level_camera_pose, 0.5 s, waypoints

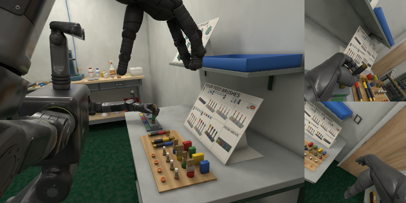R 7 20 287, 0 100 0, 98 0 21, 96, tips 15 -12 123, 21 106 124, 4 106 125, -13 107 122, -28 104 102. L -15 350 980, 30 10 -95, -95 4 -30, 14, tips 15 -33 124, 21 -63 125, 4 -61 125, -12 -58 121, -28 -60 110. Base. Camera 462, -2 28 96, 100 7 0
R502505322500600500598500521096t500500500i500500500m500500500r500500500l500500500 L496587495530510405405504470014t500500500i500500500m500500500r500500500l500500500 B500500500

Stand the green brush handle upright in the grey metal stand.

L494588496530503405405510470000t499480493i500512496m500506498r501504499
